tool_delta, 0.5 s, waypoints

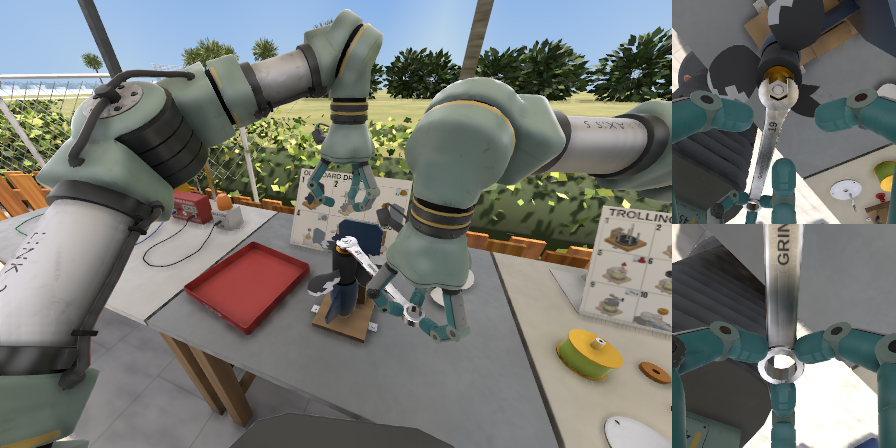R 108 277 207, -1 100 -1, 100 1 -7, 25, tips 0 -20 132, 15 8 132, -21 12 132. L 21 197 396, 0 100 -1, 37 1 93, 45, tips 0 31 132, 27 -15 133, -27 -16 133. Base. Camera 536, 0 52 85, 100 0 0

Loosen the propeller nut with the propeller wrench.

R509509500500501492486t500519483i476483473m522488487 L499499500500500500499t500500501i499500500m499500500 B500500500
